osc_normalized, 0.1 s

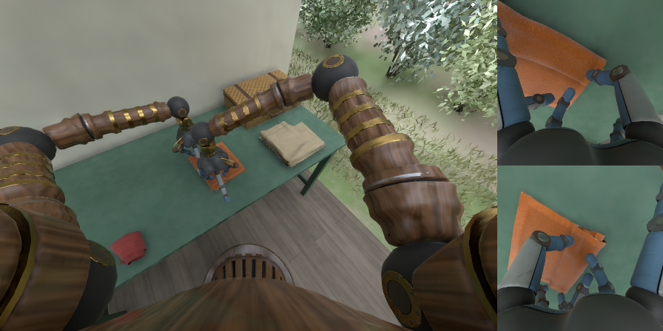R 514 154 860, 1 -2 -100, -39 92 -2, 39, tips 0 -29 179, 146 0 157, 0 29 179, -146 0 158. L 655 273 858, 2 -2 -100, -39 92 -3, 39, tips 0 29 179, 146 0 158, 0 -29 179, -144 0 159. Base. Head 0 56. Camera 108 5 1553, 55 0 -83, 1 -100 0

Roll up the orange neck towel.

[-0.023, 0.042, -0.004, -0.028, -0.001, 0.000, 0.60, 0.000, 0.000, 0.000, 0.000, 0.000, 0.000, 0.000, 0.000, 0.000, 0.000, 0.000, 0.000, -0.020, 0.040, 0.001, -0.023, -0.017, 0.003, 0.60, 0.000, 0.000, 0.000, 0.000, 0.000, 0.000, 0.000, 0.000, 0.000, 0.000, 0.000, 0.000, 0.000, 0.000, 0.000, 0.000, 0.000]
